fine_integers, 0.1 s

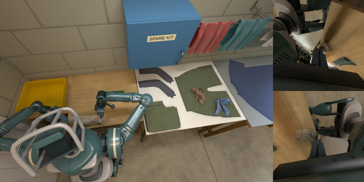R 258 -85 152, -35 21 -91, -93 -2 36, 2. L 251 167 160, -27 -65 -71, 94 -1 -35, 2. Base. Camera -57 -311 1080, 48 -6 -87, -9 -100 2
25820,-8539,15205,20765,-21207,-6143,201,25141,16698,16023,17885,20260,-10538,243,0,0,0

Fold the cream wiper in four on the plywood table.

27398,-8226,16490,21186,-21282,-7166,34,26367,16797,19503,18801,19805,-9601,0,0,22,0
